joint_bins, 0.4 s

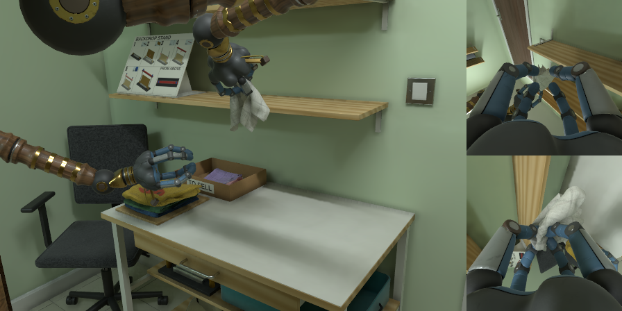R joints 34 102 -102 120 36 -62 -45, 774 14 480, 78 25 -58, -60 55 -58, 12, tips 0 -18 175, 13 -1 174, 1 14 173, -12 -1 173. L joints 76 58 -129 97 43 37 -41, 675 163 240, 68 -71 17, 59 40 -70, 37, tips 0 28 179, 28 0 179, 0 -28 179, -28 0 179. Torso joints 452. Base. Camera -221 -721 617, 76 59 -28, 61 -79 -4

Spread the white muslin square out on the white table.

128 128 128 128 128 128 128 0 128 128 128 128 128 128 128 128 128 128 128 128 128 128 128 128 128 128 128 48 128 128 128 128 128 128 128 128 128 128 128 128 128 128 128 128
